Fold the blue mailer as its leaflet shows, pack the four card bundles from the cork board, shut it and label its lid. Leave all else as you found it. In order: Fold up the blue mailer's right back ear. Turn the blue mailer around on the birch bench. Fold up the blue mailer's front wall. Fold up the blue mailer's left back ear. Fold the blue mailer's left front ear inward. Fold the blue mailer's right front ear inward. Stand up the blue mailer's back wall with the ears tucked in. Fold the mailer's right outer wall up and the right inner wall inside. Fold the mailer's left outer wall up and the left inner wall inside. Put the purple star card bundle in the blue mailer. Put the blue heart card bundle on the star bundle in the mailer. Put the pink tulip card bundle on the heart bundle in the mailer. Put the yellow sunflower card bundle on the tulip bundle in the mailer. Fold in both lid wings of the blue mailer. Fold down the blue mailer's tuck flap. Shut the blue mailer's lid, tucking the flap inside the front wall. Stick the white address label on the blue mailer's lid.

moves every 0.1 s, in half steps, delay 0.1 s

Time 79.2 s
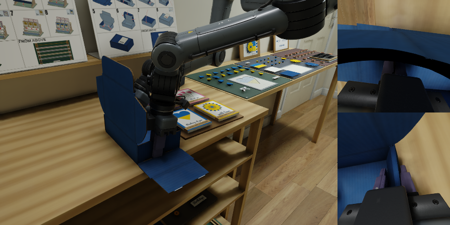C526 R457598433447573457439503579029e546558525 L491602398489599493445500583007e566505394

R494502511504502501496
hold
hold
R496502509504502503490
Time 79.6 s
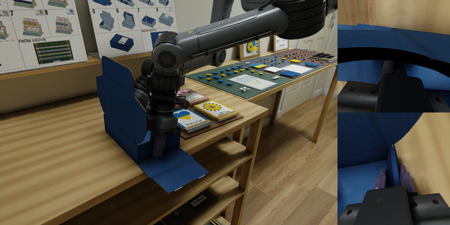C526 R457598434448573457439503579028e546558525 L492602398489599493445500584007e566505395

hold
R496502509504502501490
R497504508504502501490
R497504506506502503490
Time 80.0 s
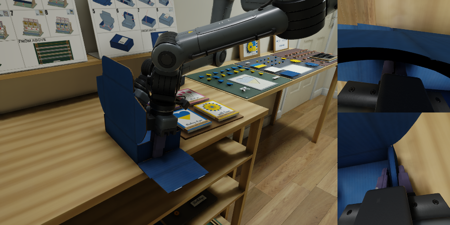C526 R457598434448573456439504579021e546558526 L492602398489599493445500583007e566505395

R497504504506502503490
R497504504506502503491
R497504504506502503491
hold
